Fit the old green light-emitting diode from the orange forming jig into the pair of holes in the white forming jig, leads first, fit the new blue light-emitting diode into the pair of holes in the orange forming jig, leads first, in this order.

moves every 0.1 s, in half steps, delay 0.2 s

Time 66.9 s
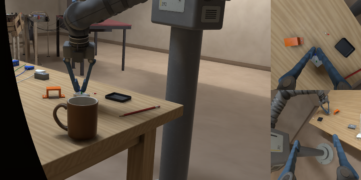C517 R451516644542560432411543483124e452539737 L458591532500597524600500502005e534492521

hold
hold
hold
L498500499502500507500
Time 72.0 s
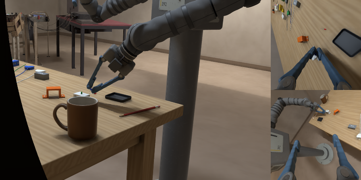C517 R451516644542560432411543483124e452539737 L468589528438574525576565496004e582501504

L500510500
hold
hold
hold
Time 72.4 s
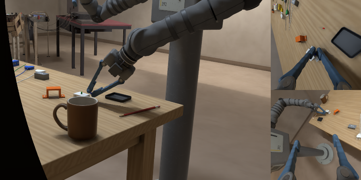C517 R451516644542560432411543483124e452539737 L468592527437574525576565496004e581503504

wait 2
L500500500498498499500
L500498500497498500500
L497498500497498500500
L497500500
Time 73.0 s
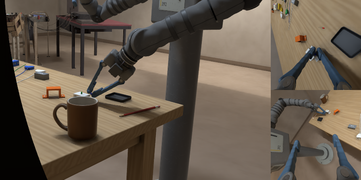C517 R451516644542560432411543483124e452539737 L468592527438574524576565496004e581503504

L496502502
hold
L497500500
hold
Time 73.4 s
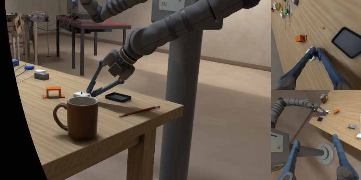C517 R451516644542560432411543483124e452539737 L467592528437574523576565496004e580502504

hold
hold
hold
hold
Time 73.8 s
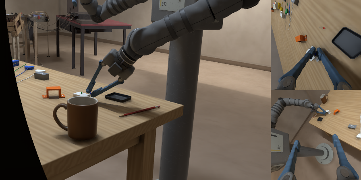C517 R451516644542560432411543483124e452539737 L467592528437574523576565496004e580502504

L500500500497502500500
hold
L500500500497504500500
hold
